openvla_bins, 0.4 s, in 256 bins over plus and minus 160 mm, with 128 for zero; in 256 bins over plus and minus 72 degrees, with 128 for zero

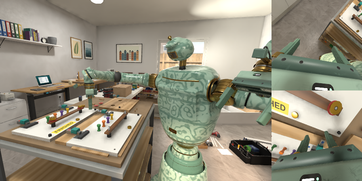R -299 103 870, -3 98 20, -34 -20 92, 52. L 286 57 369, -59 81 2, -23 -19 96, 110. Base. Camera 376, 2 -98 -20

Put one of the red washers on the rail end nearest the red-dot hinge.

119 119 197 128 117 126 121 128 128 128 128 128 128 255 128 128 128
